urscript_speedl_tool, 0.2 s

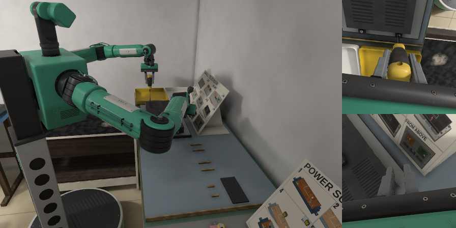R 105 546 1088, 24 70 67, 94 0 -34, 18. L -131 483 1444, 0 100 -1, -100 0 -10, 33. Base. Camera 684, 1 45 89, 100 -3 0

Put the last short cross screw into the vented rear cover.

speedl(in_tool([0.000, 0.000, 0.000, 0.00, 0.00, 0.00]), a=5) # right
rq_move(213) # right
speedl(in_tool([0.002, 0.005, 0.000, -0.02, 0.00, 2.27]), a=5) # left
rq_move(255) # left
set_base([0.000, 0.000, 0.00])
